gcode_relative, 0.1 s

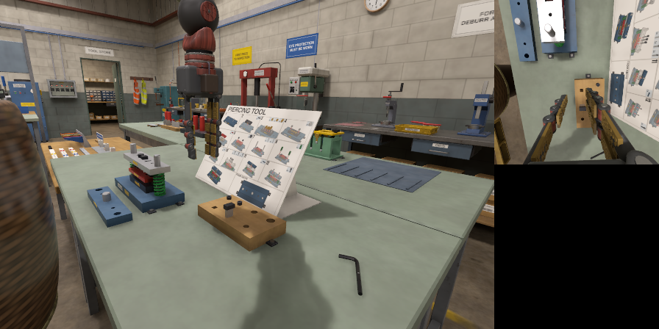R 478 -117 1058, 1 1 -100, 96 -27 1, 39. Base. Camera 57 -518 1178, 81 53 -26, 55 -83 2

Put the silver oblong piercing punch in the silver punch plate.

G91 G1 X-2.0 Y-20.5 Z-15.0
